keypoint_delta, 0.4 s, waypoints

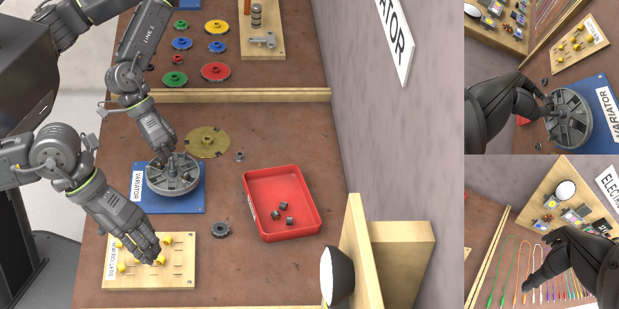R -156 893 712, 0 100 0, 92 0 -39, 81, tips 13 -10 103, 18 89 104, 3 90 105, -11 90 102, -24 88 86. L -142 1111 1127, 23 96 14, -50 0 86, 4, tips 13 -27 104, 13 -49 105, 6 -36 56, -8 -34 51, -17 -33 46. Base. Camera 1235, 1 70 71, 100 -1 0

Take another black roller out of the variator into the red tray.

R501500501499500499499500499 L615463496485507478473507483t501489496i502512495m500499497r500500498l500499497 B500500500
